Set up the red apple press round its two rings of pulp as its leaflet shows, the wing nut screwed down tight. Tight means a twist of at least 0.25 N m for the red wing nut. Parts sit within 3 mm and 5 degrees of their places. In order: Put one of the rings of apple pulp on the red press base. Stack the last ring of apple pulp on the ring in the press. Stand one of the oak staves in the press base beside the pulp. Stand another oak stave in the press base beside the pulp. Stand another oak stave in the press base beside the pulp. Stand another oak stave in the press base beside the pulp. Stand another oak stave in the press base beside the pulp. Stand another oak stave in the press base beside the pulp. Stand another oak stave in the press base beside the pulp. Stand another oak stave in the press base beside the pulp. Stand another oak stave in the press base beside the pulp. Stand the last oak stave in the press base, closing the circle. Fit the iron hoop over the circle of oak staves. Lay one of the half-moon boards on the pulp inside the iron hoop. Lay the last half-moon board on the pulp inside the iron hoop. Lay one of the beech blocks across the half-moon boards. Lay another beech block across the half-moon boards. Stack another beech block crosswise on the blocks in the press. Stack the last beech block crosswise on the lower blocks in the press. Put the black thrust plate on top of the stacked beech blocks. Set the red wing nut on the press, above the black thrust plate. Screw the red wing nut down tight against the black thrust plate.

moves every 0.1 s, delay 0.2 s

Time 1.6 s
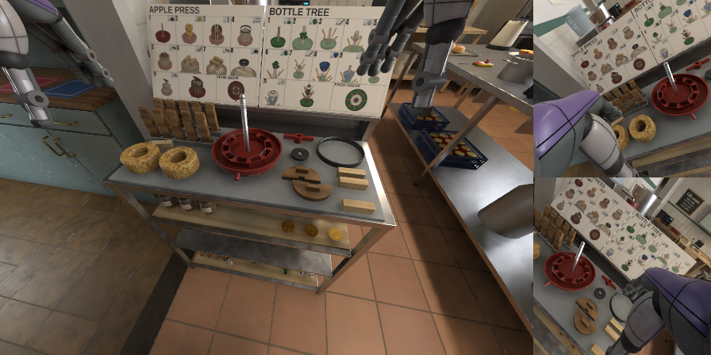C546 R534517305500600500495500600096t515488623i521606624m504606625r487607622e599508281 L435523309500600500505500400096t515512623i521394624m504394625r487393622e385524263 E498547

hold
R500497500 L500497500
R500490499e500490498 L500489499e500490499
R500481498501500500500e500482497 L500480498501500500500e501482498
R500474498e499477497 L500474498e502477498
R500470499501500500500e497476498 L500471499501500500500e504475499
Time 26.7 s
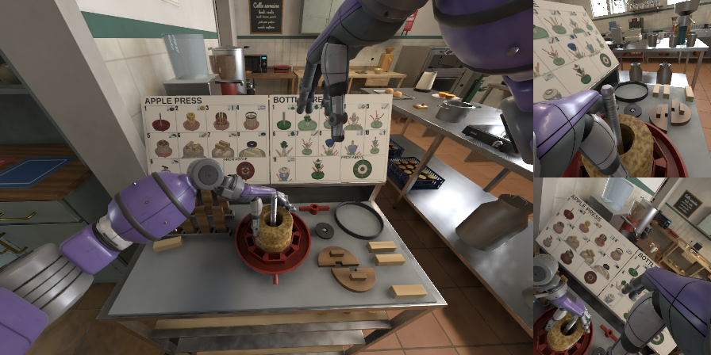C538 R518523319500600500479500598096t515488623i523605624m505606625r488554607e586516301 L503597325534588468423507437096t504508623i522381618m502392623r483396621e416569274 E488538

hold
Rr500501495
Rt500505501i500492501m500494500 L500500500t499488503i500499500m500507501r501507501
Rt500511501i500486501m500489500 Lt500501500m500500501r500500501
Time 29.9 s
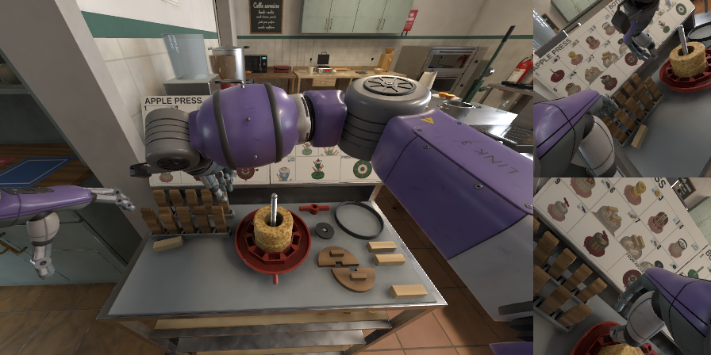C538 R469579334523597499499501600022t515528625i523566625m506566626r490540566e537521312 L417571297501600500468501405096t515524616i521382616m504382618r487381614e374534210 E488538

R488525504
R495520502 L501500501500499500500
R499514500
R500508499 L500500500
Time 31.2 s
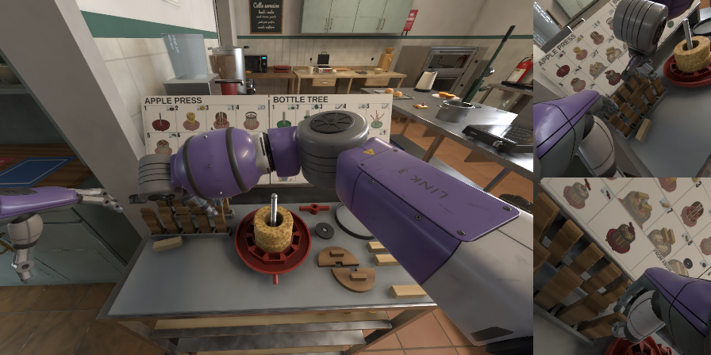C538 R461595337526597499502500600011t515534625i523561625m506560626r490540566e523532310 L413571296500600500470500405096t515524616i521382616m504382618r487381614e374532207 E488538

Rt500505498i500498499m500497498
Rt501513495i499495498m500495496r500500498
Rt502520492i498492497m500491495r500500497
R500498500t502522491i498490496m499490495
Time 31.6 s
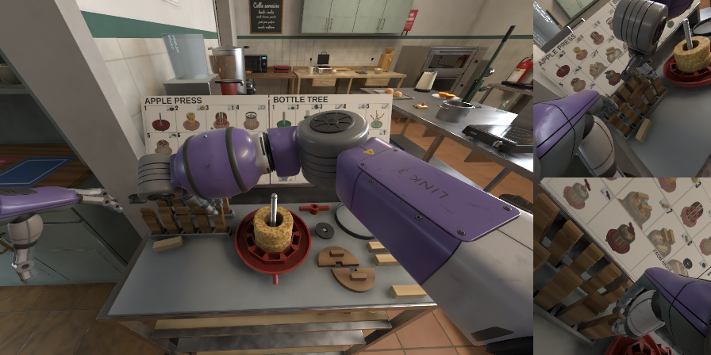C538 R461595337526597500502500600007t515536625i524558626m506557626r490540566e523532310 L413571296500600500470500405096t515524616i521382616m504382618r487381614e374532207 E488538

R500489500m499489495r500500497
R500480500500499500500r500500497
R501477500500496500500t502520492
R503478501499492500500r500501497e511483502
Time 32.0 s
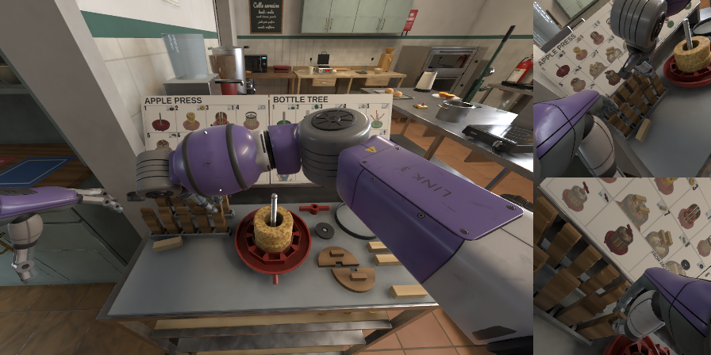C538 R461592337526597500502500600005t515537624i523557625m506557626r490540562e523532310 L413571296500600500470500405096t515524616i521382616m504382618r487381614e374532207 E488538

R507478503499479500500
R512477505500466500500
R518480506500457500500r500501497
R523483507500451500500e568490501
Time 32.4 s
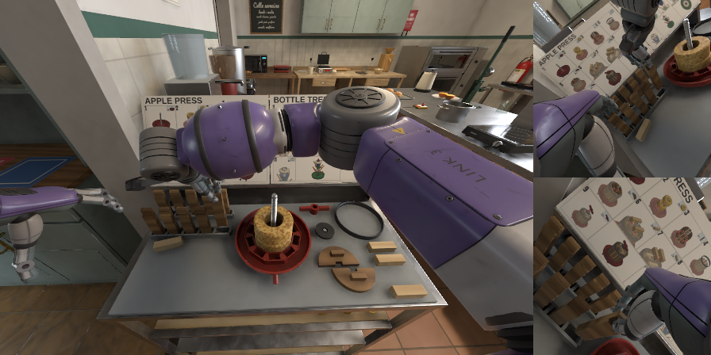C538 R463582338525597505479500598005t516537624i523557625m506557626r490541559e529525311 L413571296500600500470500405096t515524616i521382616m504382618r487381614e374532207 E488538

R525488507499450500500e569496496
R527492508499450501500e565502491
R525497507499455501500e553504489
R522497507500461501500e537504490
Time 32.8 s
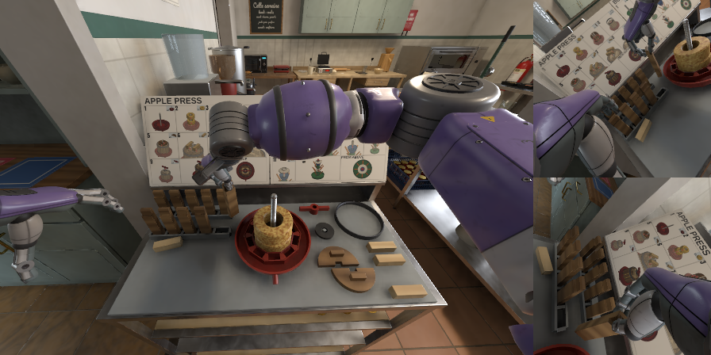C538 R473576341516596521419501559005t516537624i523557625m506557626r490542556e556520312 L413571296500600500470500405096t515524616i521382616m504382618r487381614e374532207 E488538

R522501507499463500500e527510492
R522502507499463500500e520516494
R522502507499463501500e512516497
R523506506499460500500e504520500
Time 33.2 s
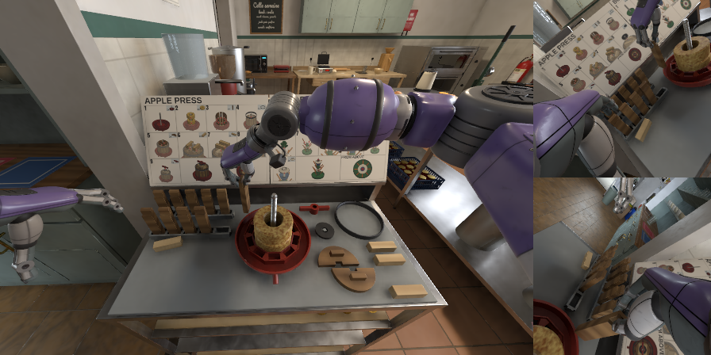C538 R482575344502597526400501504005t516537624i523557625m506557626r490542556e573524308 L413571297500600500470500405096t515524616i521382616m504382618r487381614e374533207 E488538

R523506505500457500500e493520504
R523507505499454500500e482516507
R524510503499450500500e473512510
R522509501499449500500e466507510
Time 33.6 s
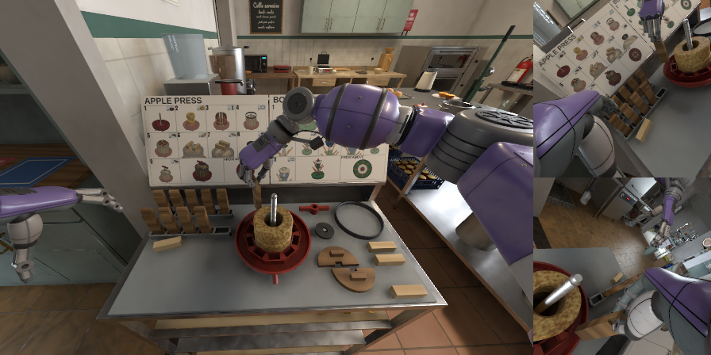C538 R491577347486596523416501446005t516537624i523557625m506557626r490542556e576531308 L413571296500600500470500405096t515524616i521382616m504382618r487381614e374532207 E488538

R519508497499452499500e463503510
R514506495500457499500e465501507
R509504494500469498500e475500504
R505502495500480498500e484498502
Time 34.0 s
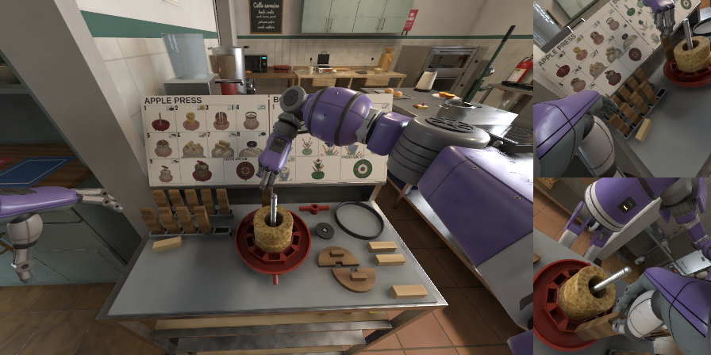C538 R500580346473596507474500404005t516538624i523557625m506557626r490542556e563534312 L413571296500600500470500405096t515524616i521382616m504382618r487381614e374532207 E488538

R503502497500491498500
R501500499500497499500
hold
hold
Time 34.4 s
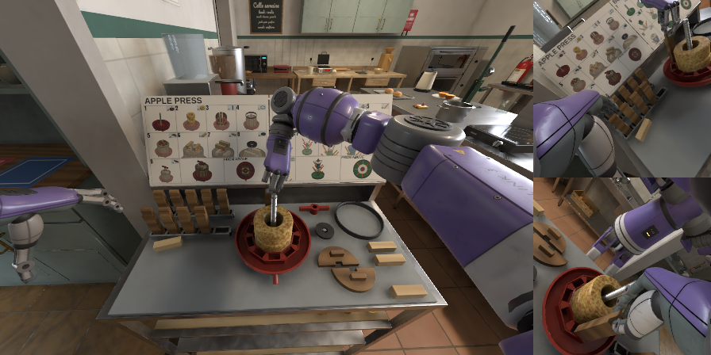C538 R502581344474596501499500400005t516538624i523557625m506557626r490542556e556534313 L413571296500600500470500405096t515524616i521382616m504382618r487381614e374532207 E488538

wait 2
R501501499
hold
R500500500
hold
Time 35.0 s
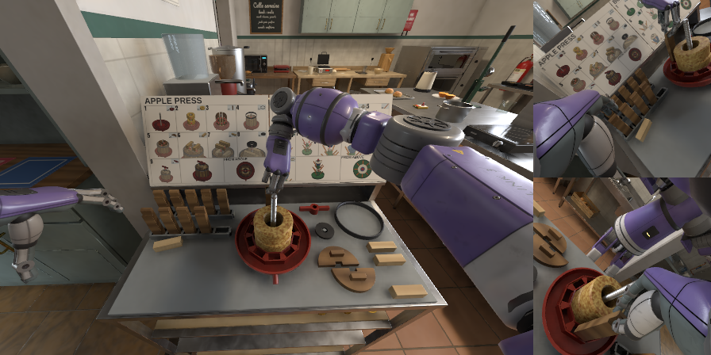C538 R502581344474597500499500400005t516538624i523557625m506557626r490542556e556534313 L413571296500600500470500405096t515524616i521382616m504382618r487381614e374532207 E488538

hold
hold
R502500500499496500500
R503500500499491500500
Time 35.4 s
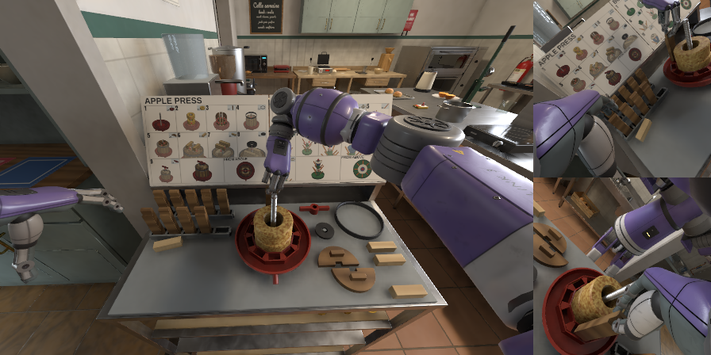C538 R502581344474597500499500400005t516538624i523557625m506557626r490542556e556534313 L413571296500600500470500405096t515524616i521382616m504382618r487381614e374532207 E488538

R502502501499492499500
R501503501
R501504500
R500505500
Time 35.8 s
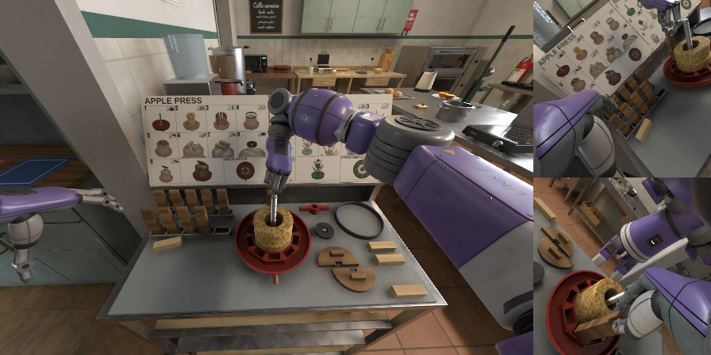C538 R503582344475597497508499400005t516538624i523557625m506557626r490542556e553535313 L413571296500600500470500405096t515524616i521382616m504382618r487381614e374532207 E488538

R500506500
R500506500
R500505500
R500505500
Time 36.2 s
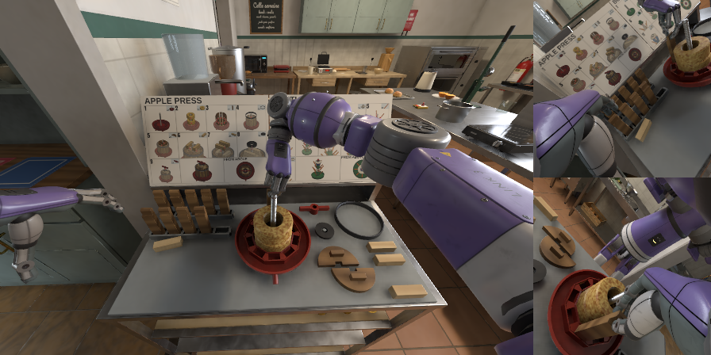C538 R503584344475597497508499400005t516537624i523557625m506557626r490542556e552536313 L413571296500600500470500405096t515524616i521382616m504382618r487381614e374532207 E488538

R500506500
R500506500
R500505500
R500504500
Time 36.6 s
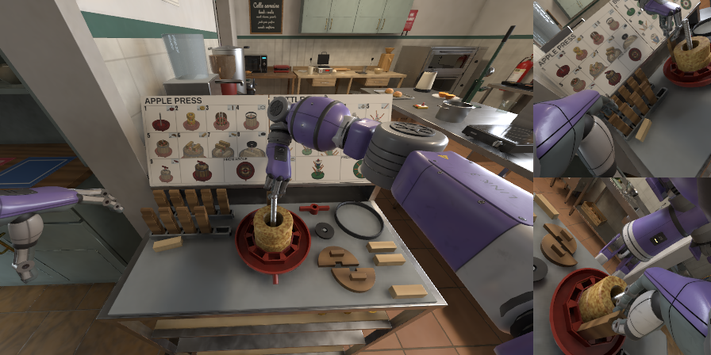C538 R503587344475597497508499400005t516538624i523557625m506557626r490542556e552537313 L413571296500600500470500405096t515524616i521382616m504382618r487381614e374532207 E488538

hold
R500501500
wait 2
Rt501511496i499495498m500494497r500501500
R500500500t500501500i500499500m500499500r500501500
Rt500499500i500501500m500501500r500499500
Rt500499500i500502500m500502500r500499500
Rt500499500i500502500m500502500
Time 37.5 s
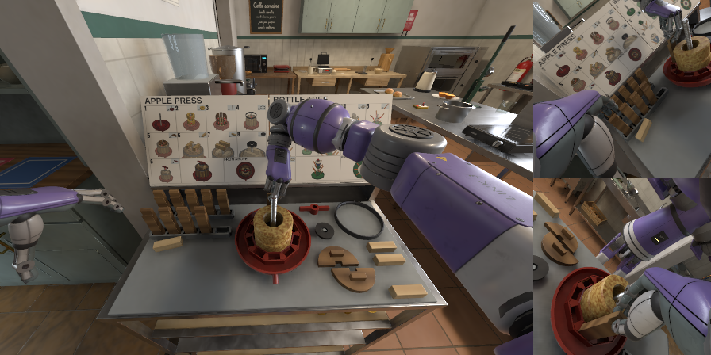C538 R503588344475597497508499400005t515537624i523558625m507557625r490543556e552538313 L413571296500600500470500405096t515524616i521382616m504382618r487381614e374532207 E488538

R500498500t500498500i500503500m500503500
R500490500t500493500i500507500m500507500r500499503
R500483500500501501500i500505500r500499505
R498483500500508500500r500499505
R495486501500517500500r500499506e514492499
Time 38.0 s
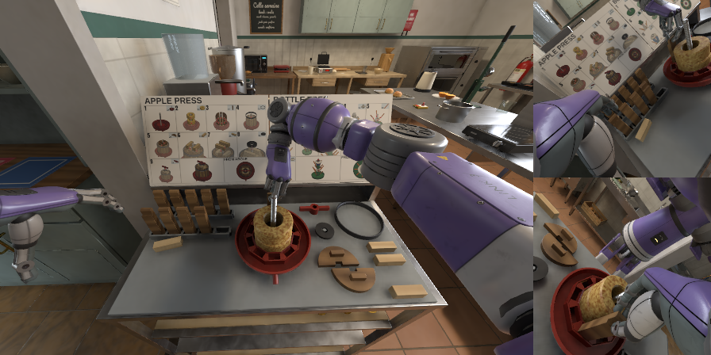C538 R503586344475597497508499400014t515533625i523562625m507561626r490542557e552537313 L413571296500600500470500405096t515524616i521382616m504382618r487381614e374532207 E488538

R491488502500529500500r500500505e524494497
R487489503500540500500r500500504e533497494
R483490503500547501500e537498491
R481490504500549501500e535495490
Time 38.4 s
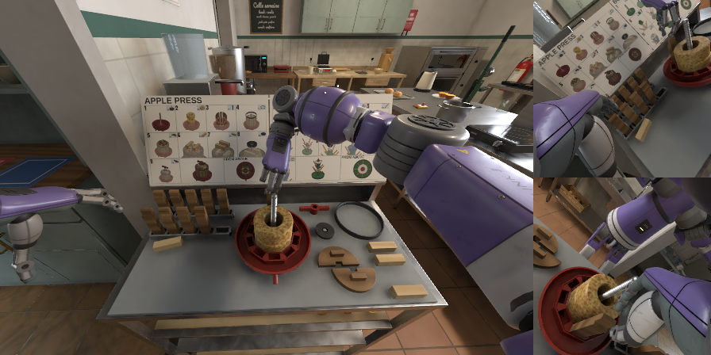C538 R501579345475597504483499401022t515528625i523565625m507566626r490540564e559534313 L413571296500600500470500405096t515524616i521382616m504382618r487381614e374532207 E488538

R479490505500550501500e530492490
R477492506500550501500e523488492
R477492507500546501500e513483494
R477494507500545501500e503475497
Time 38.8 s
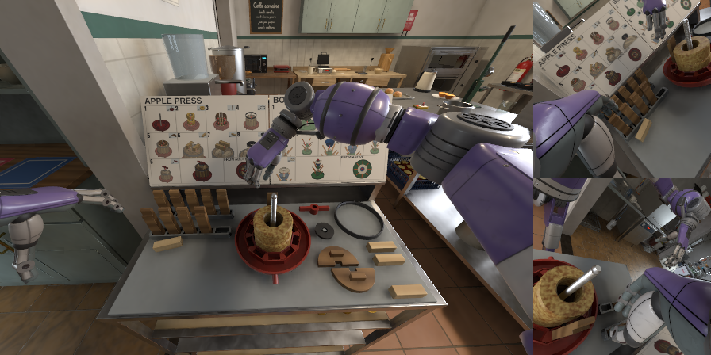C538 R493576347484597519422500437022t515528625i523565625m507566626r490540566e572532309 L413571296500600500470500405096t515524616i521382616m504382618r487381614e374532207 E488538

R477495507501542501500e493469499
R477498506501540501500e483468501
R477499506501538501500e476475503
R476503507500540500500e468493508
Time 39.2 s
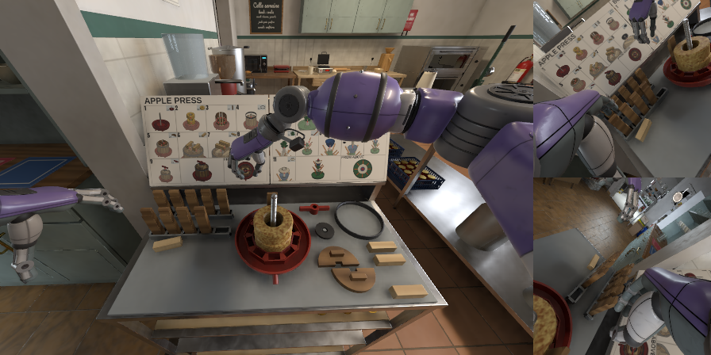C538 R484573350500597525400500499022t515528625i524565625m507566626r490540566e573521308 L413571296500600500470500405096t515524616i521382616m504382618r487381614e374532207 E488538

R475505509500543500500e459501510
R473510509501546500500
R472516509502549499500
R473525507501549499500
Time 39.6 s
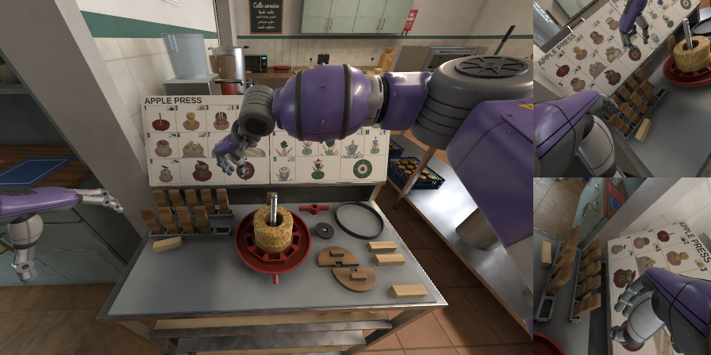C538 R476574353512597521413500549022t515528625i523565625m507566626r490540566e560516311 L413571296500600500470500405096t515524616i521382616m504382618r487381614e374532207 E488538

R476530505501548499500e428519495
R483530503501539499500e440520491
R489526501502527499500e458523491
R495522500501515500500e478524495
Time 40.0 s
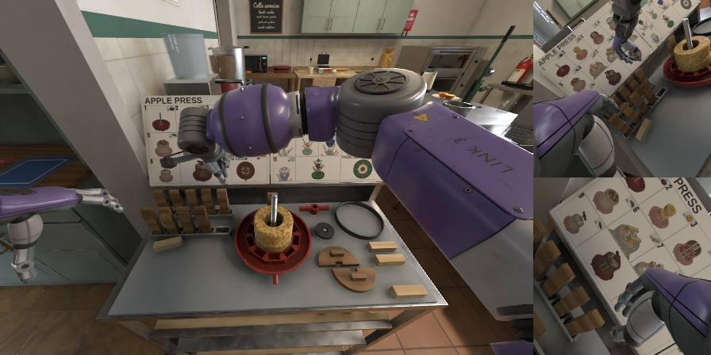C538 R464584356524597505475501597022t515528625i523565625m507566626r490540566e531521311 L413571296500600500470500405096t515524616i521382616m504382618r487381614e374532207 E488538

R498519499e492523499
R500513500e499517501
R500506500e501511501
Re500505501
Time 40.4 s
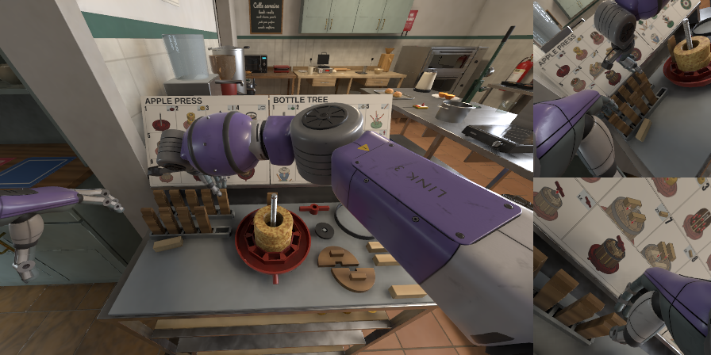C538 R461593356525597499501501600022t515528625i523565625m507566626r490540566e520531309 L413571297500600500470500405096t515524616i521382616m504382618r487381614e374533207 E488538

hold
R500501500
hold
Rt500502500i500499500m500498500
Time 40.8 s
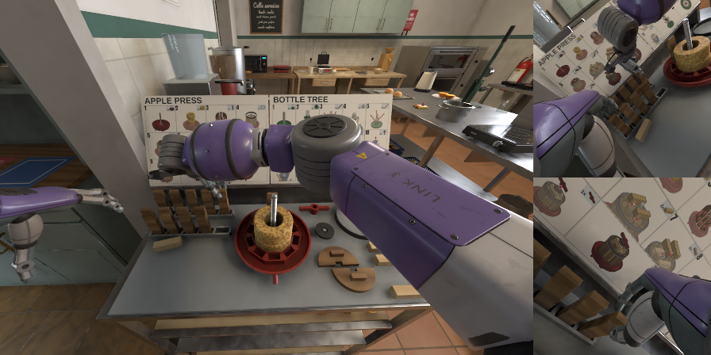C538 R461595356525597499501500600022t515528625i523565625m507566626r490540566e520534309 L413571296500600500470500405096t515524616i521382616m504382618r487381614e374532207 E488538

R500501500500501499500t500506500i500495500m500494500
Re498505499
R500501499t500506500i500495500m500494500
Rt500505500i500495500m500494500
Rt500505500i500495500m500494500
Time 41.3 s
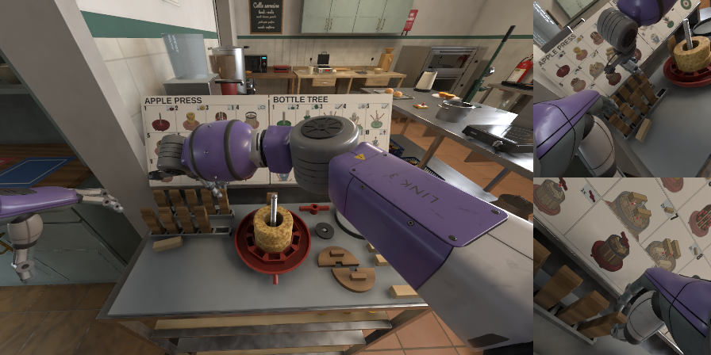C538 R461595356526597499502500600014t515532625i524562626m507561626r490540566e519534309 L413571296500600500470500405096t515524616i521382616m504382618r487381614e374532207 E488538

Rt500502500i500494500m500498499
Rt500504498i500498499m500497498
Rt501513496i499496498m499494497r500500499
Rt502520493i498493497m499491496r500500497
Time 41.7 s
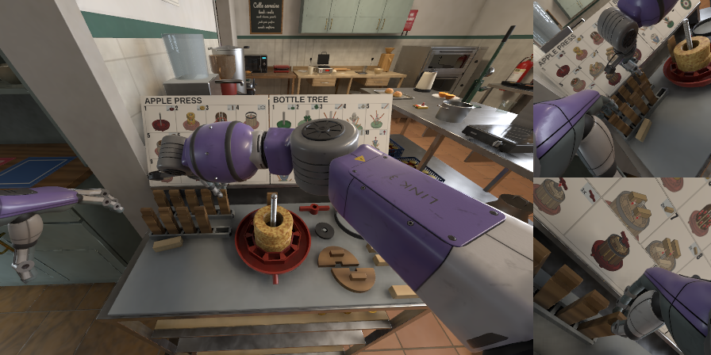C538 R461595356526597499502500600007t515535625i524557626m507557626r490540566e520535309 L413571296500600500470500405096t515524616i521382616m504382618r487381614e374532207 E488538

Rt502522491i498491496m499490495
R500493500t502521492i498490496m499489495r500500497
R500483500r500500497e502496501
R501478500500499500500
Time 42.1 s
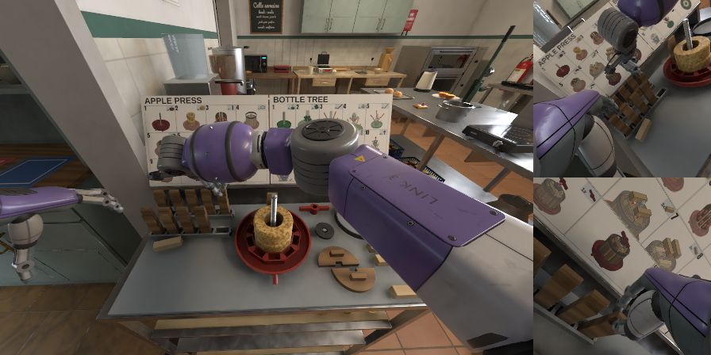C538 R461595355526597499502500600005t516537625i524557626m506556626r490540563e520535309 L413571296500600500470500405096t515524616i521382616m504382618r487381614e374532207 E488538

R502480500500497500500r500500497
R506478500500488500500
R513474500500477500500r500501497
R525472501500466500500
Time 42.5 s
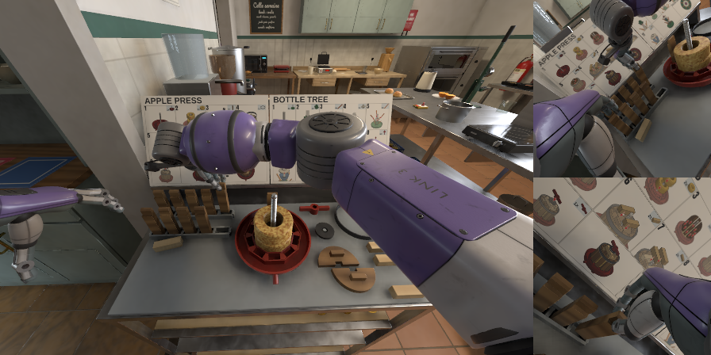C538 R461588355526597500500500600005t516537624i524557625m506556626r490540560e522532310 L413571296500600500470500405096t515524616i521382616m504382618r487381614e374532207 E488538

R535472502500457500500e576483505
R543476502499452500500t501521492r500501498
R547483501499452500500
R548491501499455500500
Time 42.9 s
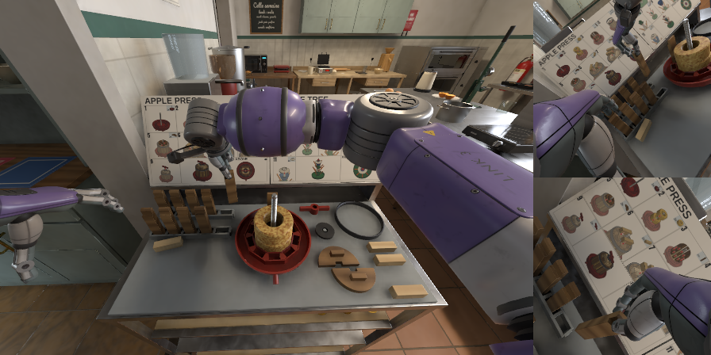C538 R471576356523596513454500589005t516537624i524557625m506556626r490541557e546525313 L413571296500600500470500405096t515524616i521382616m504382618r487381614e374532207 E488538

R545497500499458500500
R544503498499458500500
R543507495499459501500
R541511491499458501500
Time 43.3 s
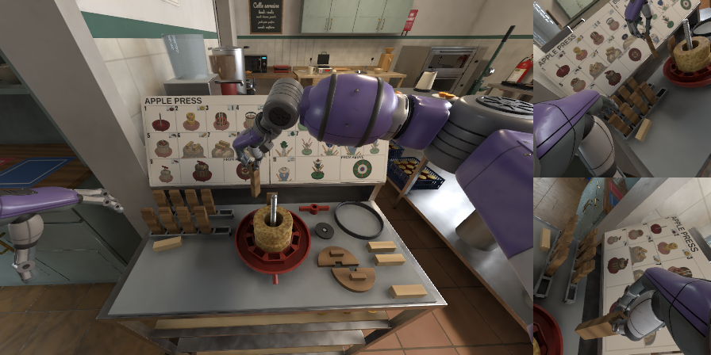C538 R490571357511596524408501540005t515537624i523557625m506556626r490542556e575527308 L413571296500600500470500405096t515524616i521382616m504382618r487381614e374532207 E488538

R536515486499456500500
R528516481499455500500
R518516476499454500500
R509514474499458500500
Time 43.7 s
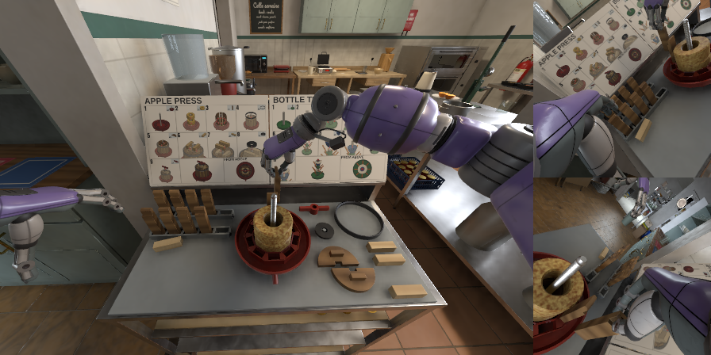C538 R507575353495596527402501478005t515537624i523557625m506556626r490542556e587535302 L413571296500600500470500405096t515524616i521382616m504382618r487381614e374532207 E488538

R504510478498468499500
R501506485498478499500
R500503493499488499500
R499501497
